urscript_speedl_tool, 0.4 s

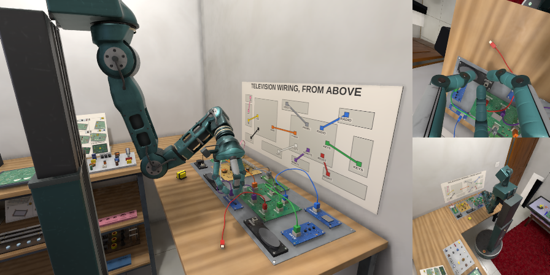R 66 337 580, 9 93 -36, -19 37 91, 24, tips 0 -20 153, 18 10 152, -18 10 153. Base. Camera 1294, -1 28 96, 100 5 0

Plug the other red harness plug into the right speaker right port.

speedl(in_tool([0.084, 0.078, 0.133, 0.82, 0.18, 0.24]), a=5)
rq_move(213)
set_thumb([0.000, 0.000, 0.000])
set_index([0.000, 0.000, 0.000])
set_middle([0.000, 0.000, 0.000])
set_base([0.000, 0.000, 0.000])
